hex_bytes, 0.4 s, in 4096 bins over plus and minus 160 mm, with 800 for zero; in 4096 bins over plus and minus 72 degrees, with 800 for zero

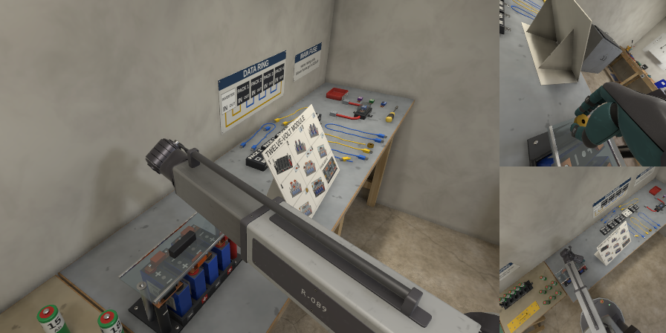R -95 610 696, 1 100 1, 99 -1 12, 18, tips 19 31 122, 24 59 122, 7 69 125, -8 29 67, -17 31 59. Base. Camera 762, 0 55 83, 100 0 0

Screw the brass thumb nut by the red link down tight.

8037F27EA80480072EC9C7FC7CB8037FE83380F8018397FE8008017F4800800800800800800
